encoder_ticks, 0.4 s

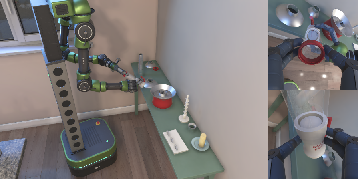R joints 13 -15 97 45 -76 -42, 489 -131 810, 77 59 -23, 46 -28 84, 39, tips 0 -29 145, 12 28 145, -12 27 146. L joints -32 -24 114 80 -36 54, 405 -64 885, 68 -48 -55, -22 -85 47, 39, tips 0 27 145, 12 -28 146, -12 -31 146. Torso joints 633. Base. Camera -201 -1447 1806, 36 73 -58, 89 -45 -1
2197,1880,3156,2557,1179,1570,39,0,-29,145,12,28,145,-12,27,146,1683,1769,3339,2955,1643,2658,39,0,27,145,12,-28,146,-12,-31,146,633,0,0,2048

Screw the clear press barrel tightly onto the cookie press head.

2196,1881,3156,2556,1178,1571,24,0,3,132,12,1,136,-12,3,137,1703,1823,3392,2547,1273,2471,25,0,0,134,12,-7,140,-12,-6,139,633,0,0,2048
